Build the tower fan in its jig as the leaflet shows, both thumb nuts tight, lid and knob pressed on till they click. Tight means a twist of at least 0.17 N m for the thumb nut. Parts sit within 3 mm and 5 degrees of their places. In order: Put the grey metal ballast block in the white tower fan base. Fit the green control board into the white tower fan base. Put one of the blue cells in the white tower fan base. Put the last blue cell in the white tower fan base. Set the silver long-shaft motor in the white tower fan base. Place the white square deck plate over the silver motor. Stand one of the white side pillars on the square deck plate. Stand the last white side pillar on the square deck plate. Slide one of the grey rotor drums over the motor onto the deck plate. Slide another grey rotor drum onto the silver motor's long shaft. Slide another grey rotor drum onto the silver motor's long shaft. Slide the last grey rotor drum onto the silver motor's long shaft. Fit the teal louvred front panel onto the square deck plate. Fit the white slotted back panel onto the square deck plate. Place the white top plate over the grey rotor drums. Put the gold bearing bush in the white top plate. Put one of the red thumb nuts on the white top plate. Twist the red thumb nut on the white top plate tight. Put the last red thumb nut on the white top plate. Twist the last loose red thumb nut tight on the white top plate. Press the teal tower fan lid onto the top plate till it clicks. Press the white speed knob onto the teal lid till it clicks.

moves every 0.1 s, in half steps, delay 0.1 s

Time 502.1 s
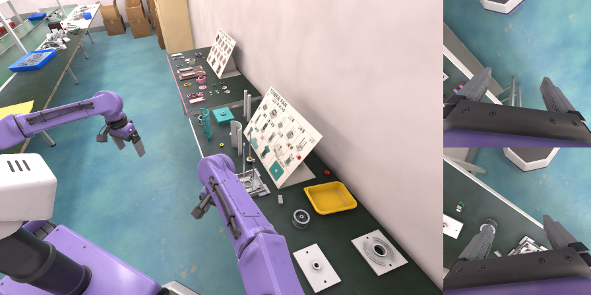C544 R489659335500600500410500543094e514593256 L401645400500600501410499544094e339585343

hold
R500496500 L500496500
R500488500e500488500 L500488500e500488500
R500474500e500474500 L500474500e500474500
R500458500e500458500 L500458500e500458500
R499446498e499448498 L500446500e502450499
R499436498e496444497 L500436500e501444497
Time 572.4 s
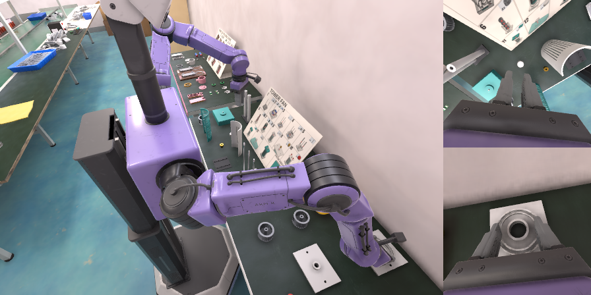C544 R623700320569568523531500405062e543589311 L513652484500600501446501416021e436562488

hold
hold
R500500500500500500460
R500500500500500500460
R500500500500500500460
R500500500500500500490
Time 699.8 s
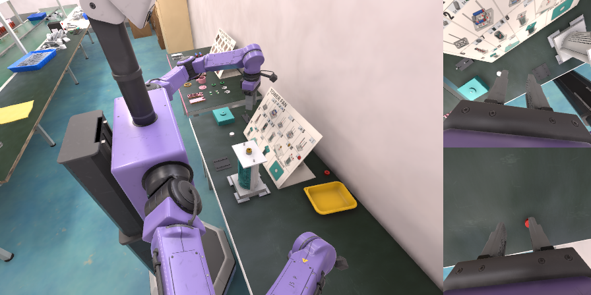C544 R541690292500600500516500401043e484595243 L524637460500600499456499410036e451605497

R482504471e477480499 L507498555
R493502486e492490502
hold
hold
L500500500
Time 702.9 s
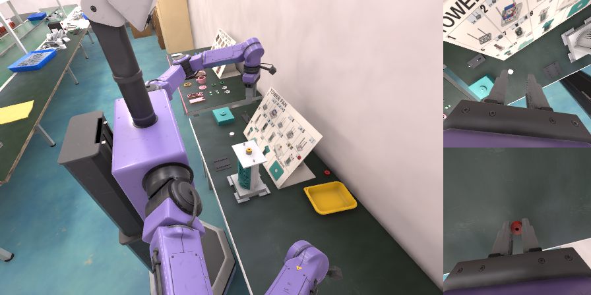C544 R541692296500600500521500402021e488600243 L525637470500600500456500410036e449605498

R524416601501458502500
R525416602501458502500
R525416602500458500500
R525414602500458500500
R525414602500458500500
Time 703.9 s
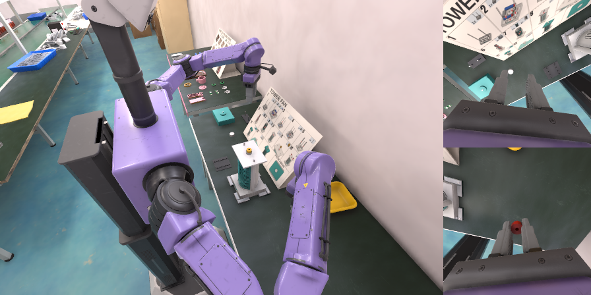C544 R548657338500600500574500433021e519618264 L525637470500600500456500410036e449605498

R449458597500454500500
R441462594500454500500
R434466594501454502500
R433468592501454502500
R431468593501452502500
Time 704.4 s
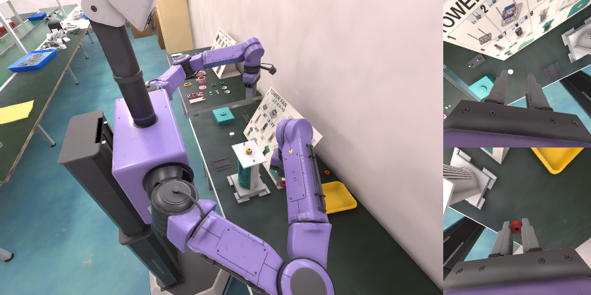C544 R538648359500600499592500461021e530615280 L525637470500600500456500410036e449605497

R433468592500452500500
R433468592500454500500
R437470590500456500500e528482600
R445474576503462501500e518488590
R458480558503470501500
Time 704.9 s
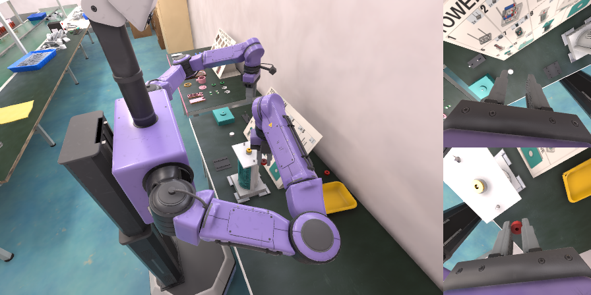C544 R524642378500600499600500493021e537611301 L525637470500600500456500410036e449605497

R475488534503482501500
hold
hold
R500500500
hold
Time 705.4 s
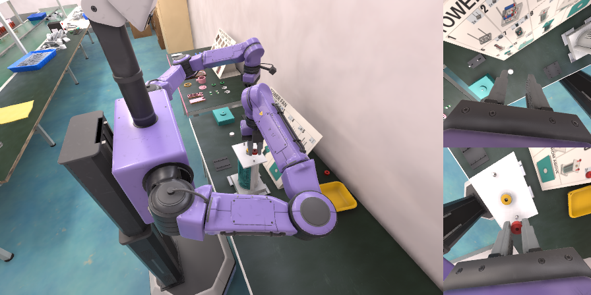C544 R519640384500600500600500504021e538610306 L525637470500600500456500410036e449605497

hold
R500518500
R499536498
R499546498
R499540498
R498528501
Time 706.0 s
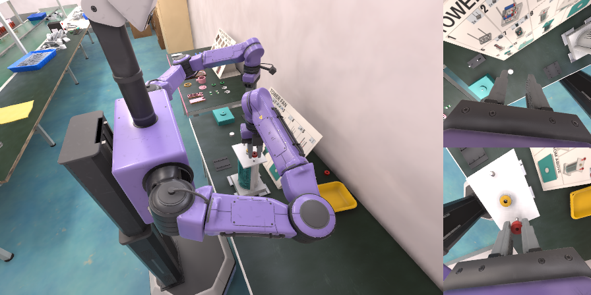C544 R519645384500600500600500504021e538614305 L525637470500600500456500410036e449605498

R498520501
hold
hold
hold
hold
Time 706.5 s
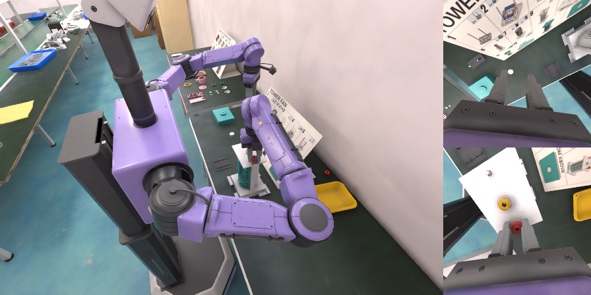C544 R519648384500600500600500504021e537615304 L525637470500600500456500410036e449605498

R500504500
R500506500500508500500
R500506500500546500500
R500504500500590500500e496530509
R500502500500626500500
R500502500500640500500
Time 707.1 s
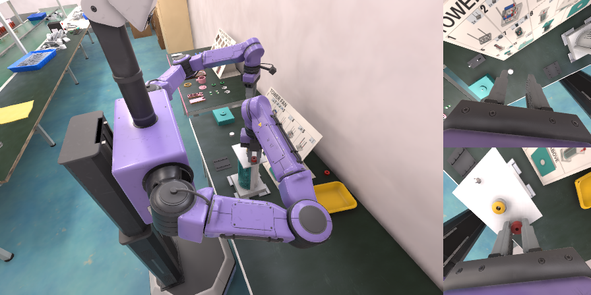C544 R519649383500600500594500465021e537619305 L525637470500600500456500410036e449605498

R500502500500644500500
R500502500500644500500e497520506
R500502500500644500500e498506505
R500502500500644500500e500500500
R500502500500644500500e500502500
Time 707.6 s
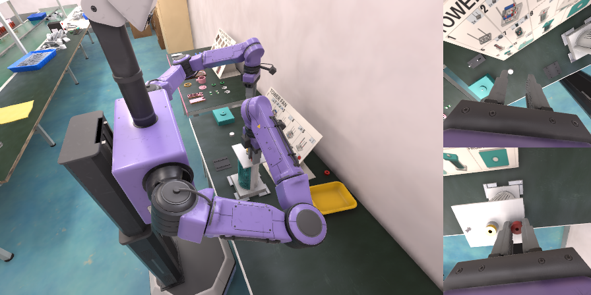C544 R519649383500600500518500402021e536623307 L525637470500600500456500410036e449605498

R500502500500642500500e500502500
R500502500500642500500e499502503
R500502500500642500500e500502500
R500502500500644500500e500500500
R500502500500644500500e500502500
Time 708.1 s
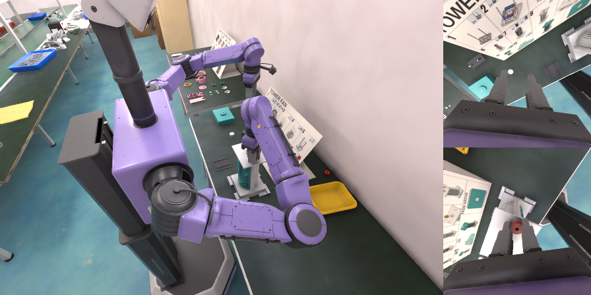C544 R519649383500600500425500434021e536623307 L525637470500600500456500410036e449605498

R500502500500644500500
R500502500500644500500
R500502500500644500500
R500502500500636500500
R500502500500598500500
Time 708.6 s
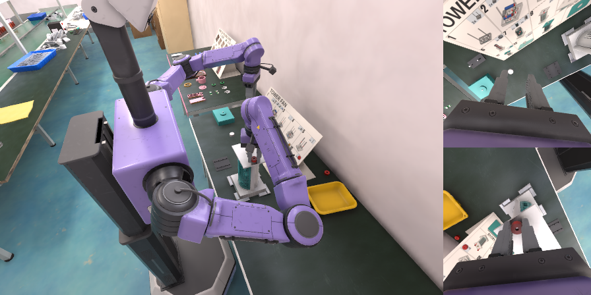C544 R519649384500600500402500521021e536626308 L525637470500600500456500410036e449605497

hold
hold
hold
hold
R500502500500500500515
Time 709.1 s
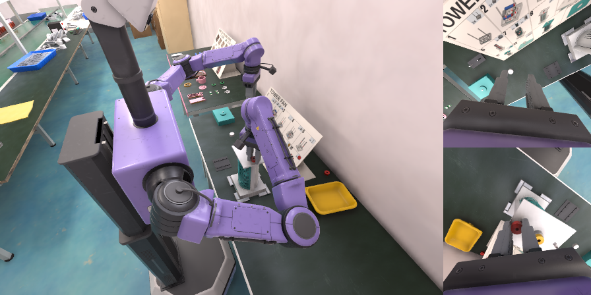C544 R519649384500600500415500552021e535629309 L525637470500600500456500410036e449605497

R500502500500500500510
hold
hold
R500500500500492500500
R500500500500454500500
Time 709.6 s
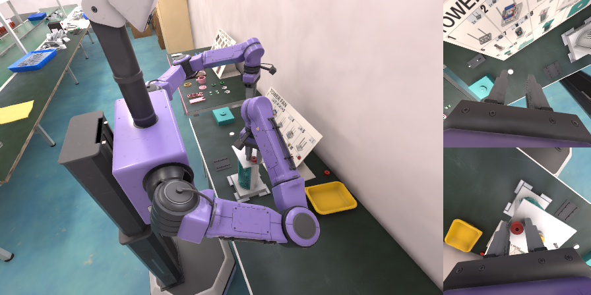C544 R519650384500600500414500551031e535629309 L525637470500600500456500410036e449605497

R500500500500412500500
R500498500500378500500
R500498500500366500500
R500498500500362500500
R500500500500362500500
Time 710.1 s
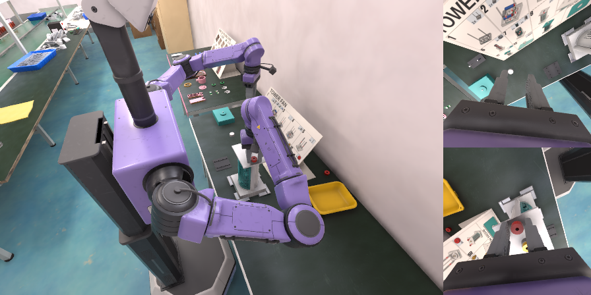C544 R519650384500600499401500486031e536625307 L525637470500600500456500410036e449605497

R500500500501362502500
R499500498501362502500
R499500498501362502500
R499500498500362500500
R500498500500362500500
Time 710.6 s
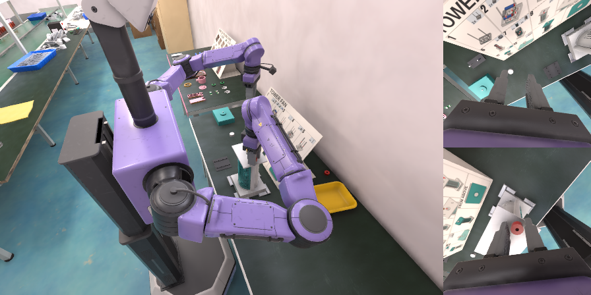C544 R519650383500600500468499405031e537615304 L525637470500600500456500410036e449605497

R500498500500362500500
R500498500500362500500
R500500500500362500500
R500500500501362502500
R500500500501362502500e499472494
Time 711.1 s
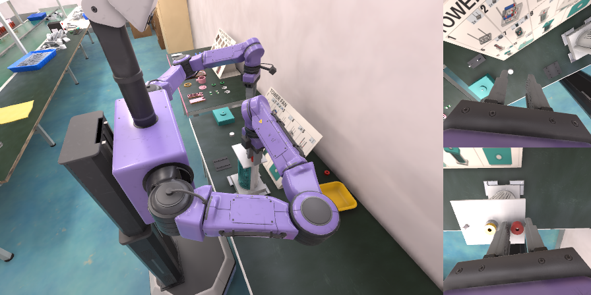C544 R519650384500600499554499416031e538608303 L525637470500600500456500410036e449605497

R500498500501362502500
R500500500500362500500
R500500500500362500500
R500500500500362500500
R500498500501362502500e496474497
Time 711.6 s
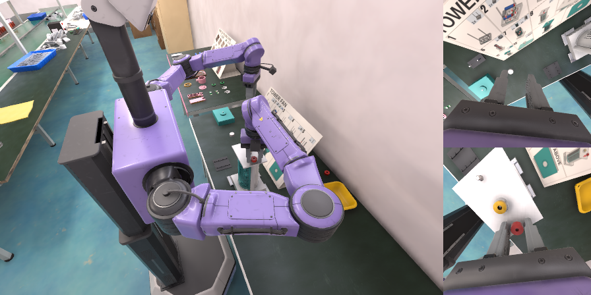C544 R519650384500600499599500510031e537599302 L525637470500600500456500410036e449605498

R500500500501362502500
R500500500501362502500
R500500500500362500500
R500498500500362500500
R500498500500362500500e496478497
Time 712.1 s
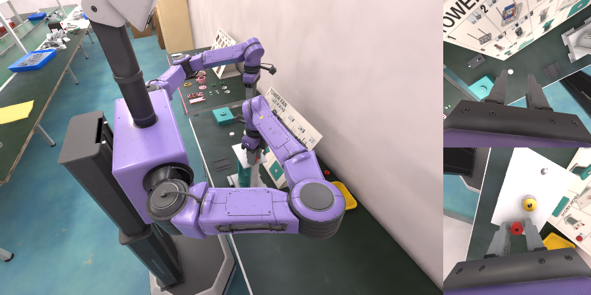C544 R519650384500600500545500589031e536594302 L525637470500600500456500410036e449605498

R499500498500362500500
R500500500500362500500
R499500498500362500500
R500500500500368500500
R500500500500406500500
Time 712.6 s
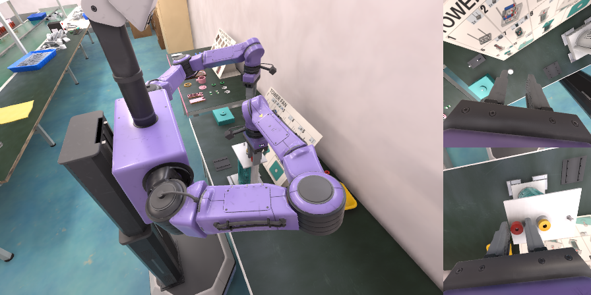C544 R519650384500600500450500587031e535589301 L525637470500600500456500410036e449605498

R500500500500448500500
hold
hold
hold
R500498500500500500469
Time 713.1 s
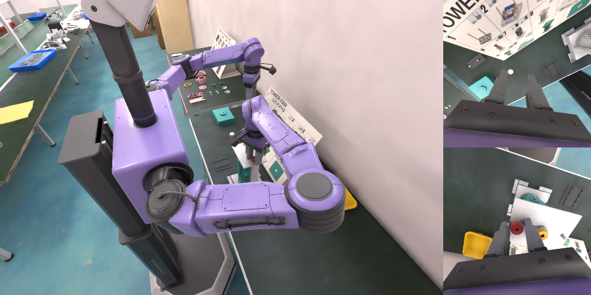C544 R519650384500600500432500573031e535588301 L525637470500600500456500410036e449605498

hold
hold
hold
R500500500500508500500e502508499
R500500500500546500500e503512501
R500500500500588500500
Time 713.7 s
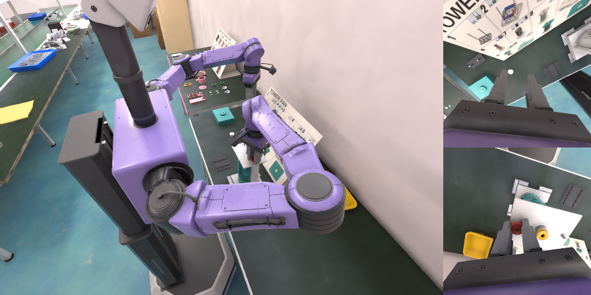C544 R519650383500600500433500574022e535588301 L525637470500600500456500410036e449605498

R500500500500622500500
R500500500500634500500e505524502
R500500500500638500500
R500500500500638500500
R500500500500638500500
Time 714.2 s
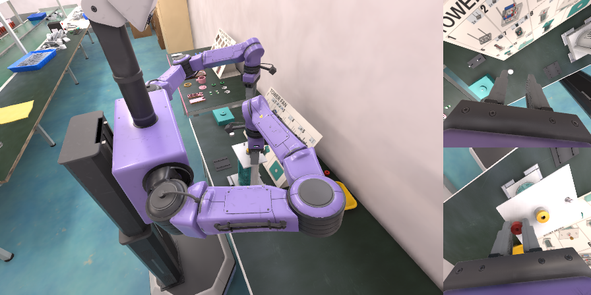C544 R519650383500600500523500597022e536593301 L525637470500600500456500410036e449605498

R500500500500638500500
R500500500500640500500e505530504
R500500500500640500500
R500500500500640500500
R500500500500638500500
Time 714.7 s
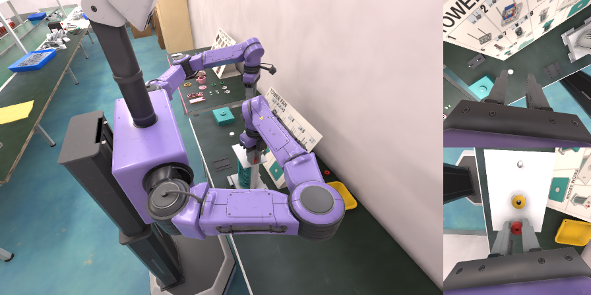C544 R519650383500600500591500542022e537597302 L525637470500600500456500410036e449605498

R500500500500638500500
R500500500500638500500e503536505
R500500500500638500500
R500500500500638500500
R500500500500638500500
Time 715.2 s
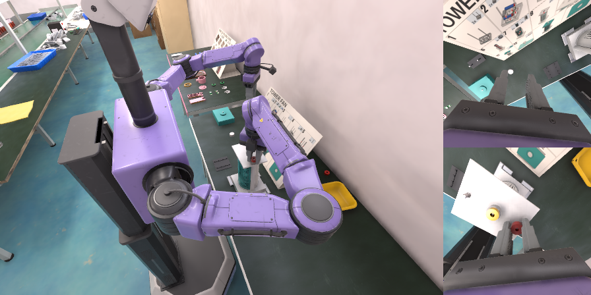C544 R519650383500600500579500438022e538605302 L525637470500600500456500410036e449605498

R500500500500640500500
R500500500500640500500
R500500500500638500500e498542510
R500500500500638500500
R500500500500638500500
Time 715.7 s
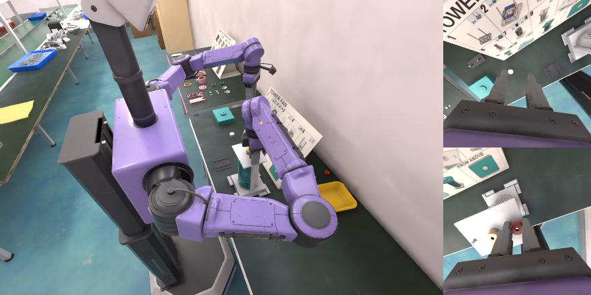C544 R519650383500600500490500400022e538613303 L525637470500600500456500410036e449605498

R500500500500638500500
R500500500500638500500
R500500500500638500500
R500500500500640500500
R500500500500640500500
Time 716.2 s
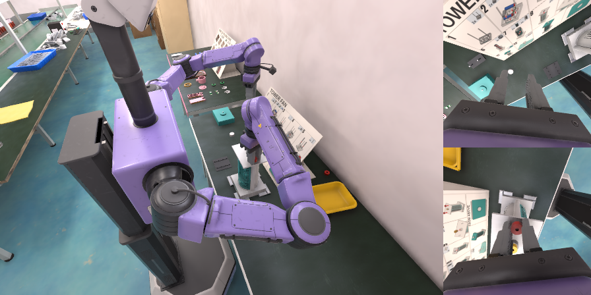C544 R519650383500600500411500454022e537621305 L525637470500600500456500410036e449605498

R500500500500638500500
R500500500500638500500
R500500500500630500500
R500500500500594500500
R500500500500550500500
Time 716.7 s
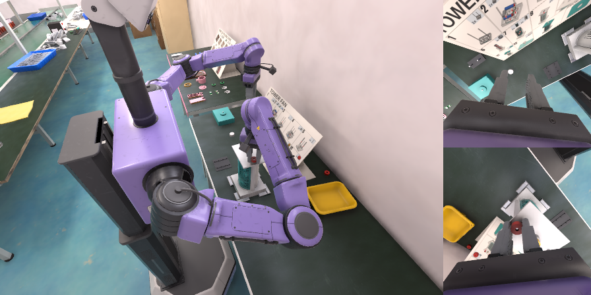C544 R519650383500600500411500545022e535628308 L525637470500600500456500410036e449605498

hold
hold
hold
R500500500500500500514
R500500500500500500510
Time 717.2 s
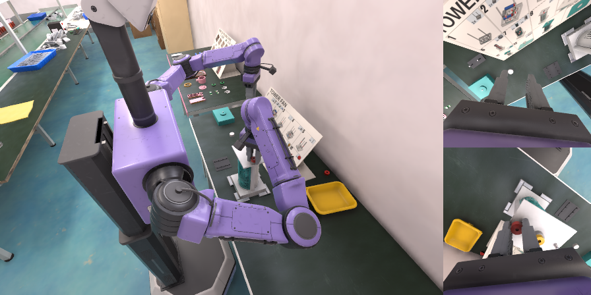C544 R519650383500600500414500552035e535628308 L525637470500600500456500410036e449605498

hold
hold
R500500500500492500500
R500500500500456500500
R500500500500412500500
R500500500500380500500
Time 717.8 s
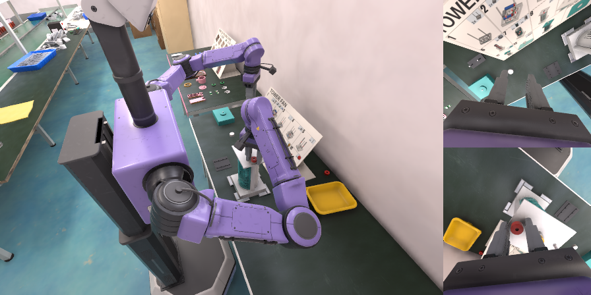C544 R519650384500600500412500547032e535628308 L525637470500600500456500410036e449605498

R500498500500366500500
R499498498500362500500
R499498498500362500500
R500500500500362500500
R500500500500362500500
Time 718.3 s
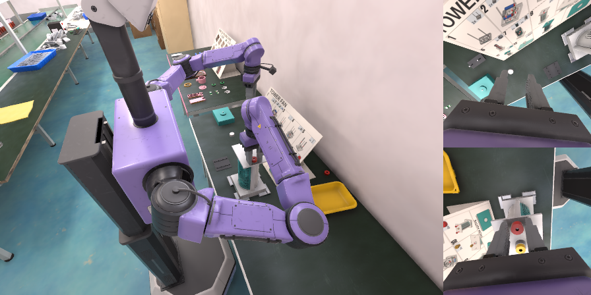C544 R519650383500600500414500449032e537619305 L525637470500600500456500410036e449605498

R500500500500362500500e503466494
R500498500500362500500
R500498500500362500500
R500498500500362500500
R500500500500362500500
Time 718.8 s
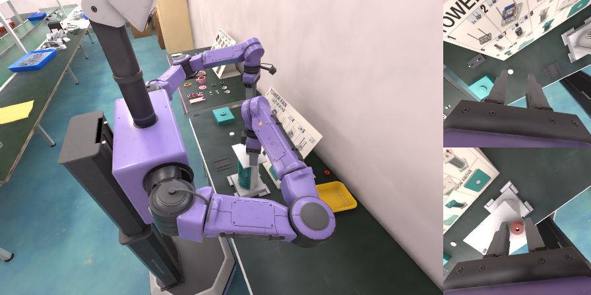C544 R519650384500600500487500401032e538612304 L525637470500600500456500410036e449605498

R500500500500362500500
R500500500500362500500e500470491
R500498500500362500500
R500498500500362500500
R500498500500362500500
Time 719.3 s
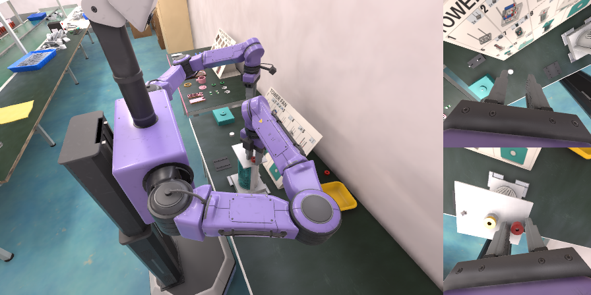C544 R519650384500600500582500443032e538603302 L525637470500600500456500410036e449605497

R499500498501362502500
R499500498499362503500
R500498500500362500500e497478499
R500498500500362500500
R500500500500362500500
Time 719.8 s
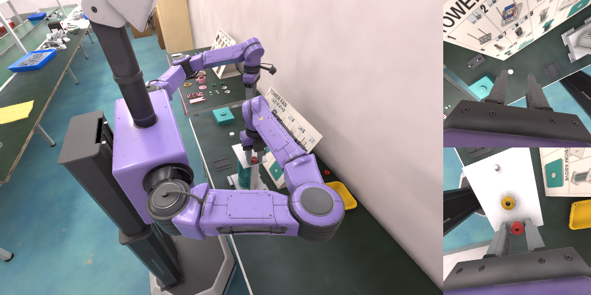C544 R519650384500600500592500539032e537597302 L525637470500600500456500410036e449605497

R500500500500362500500
R500500500500362500500
R500498500500360500500
R500500500500360500500e496480500
R500498500500362500500
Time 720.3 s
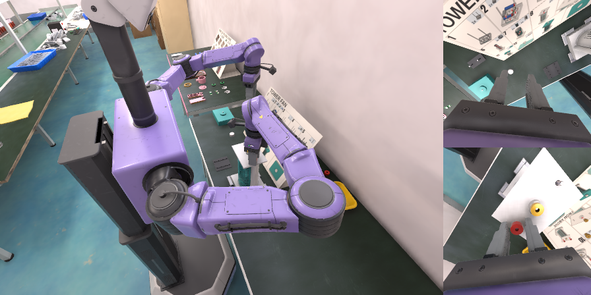C544 R519650384500600500517500599032e536591301 L525637470500600500456500410036e449605498

R500500500500362500500
R500498500500370500500
R500500500498406501500
R500498500498448501500
hold
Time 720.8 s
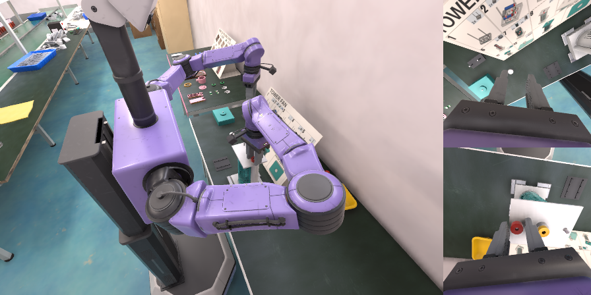C544 R519650384500600500438500578032e535588301 L525637470500600500456500410036e449605498

hold
hold
hold
R499500498502502499468
hold
hold
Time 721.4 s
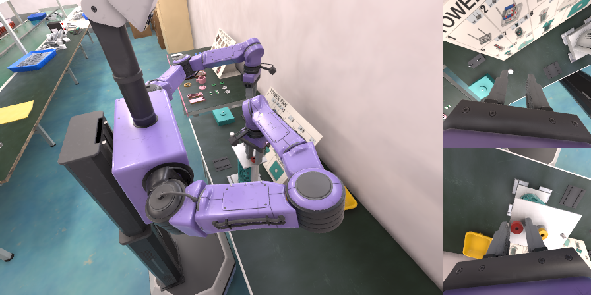C544 R519649384500600500432500573022e535588301 L525637470500600500456500410036e449605497

R500500500500500500500
R500500500500524500500
R500500500500566500500e504514503
R500500500500606500500
R500500500500630500500
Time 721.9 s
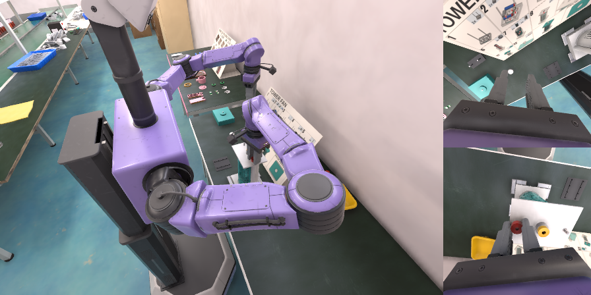C544 R519649383500600500456500590022e535589301 L525637470500600500456500410036e449605498

R498500501500636500500
R498502501500638500500e506526499
R498502501500638500500
R498502501500640500500
R498502501500640500500
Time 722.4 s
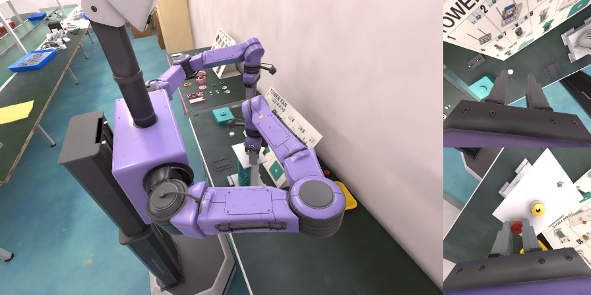C544 R519650383500600500551500586022e536594301 L525637470500600500456500410036e449605498

R498502501500640500500
R498502501500638500500e505532504
R498502501500638500500
R498502501500638500500
R501502502502638499500
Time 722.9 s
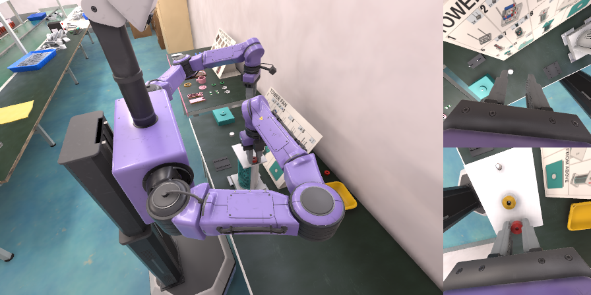C544 R519650383500600499600500503022e537599302 L525637470500600500456500410036e449605498

R501502502502638499500
R501502502502638499500e503538501
R501502502502638499500
R501502502500640500500
R501502502500640500500
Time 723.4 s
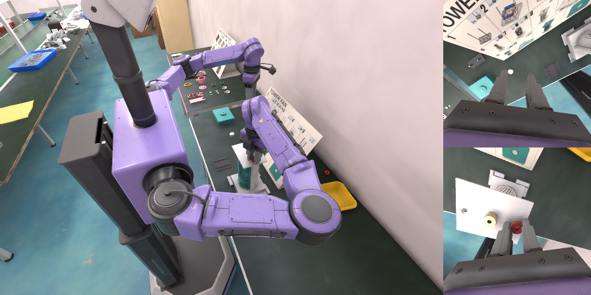C544 R519650383500600500557500418022e538606302 L525637470500600500456500410036e449605498

R501502502500640500500
R500502500500638500500e498542510
R500502500500638500500
R500502500500638500500
R500502500500638500500
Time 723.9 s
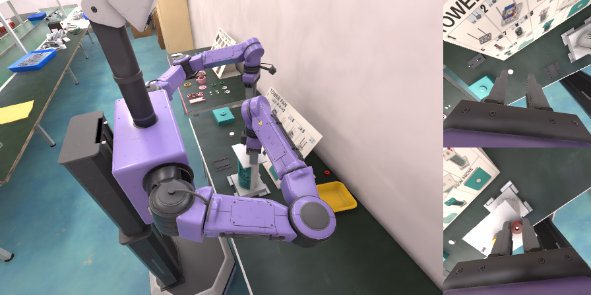C544 R519650383500600500461500408022e538614304 L525637470500600500456500410036e449605497

R500502500500638500500
R500502500500638500500
R500502500500640500500
R500502500500640500500
R500502500502640499500
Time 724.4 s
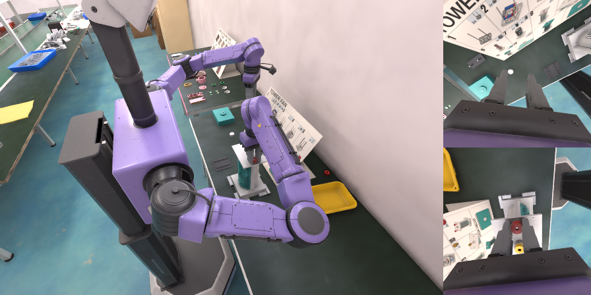C544 R519650384500600499401500483022e537622306 L525637470500600500456500410036e449605497

R500502500502638499500
R500502500502614499500
R500502500500572500500
hold
hold
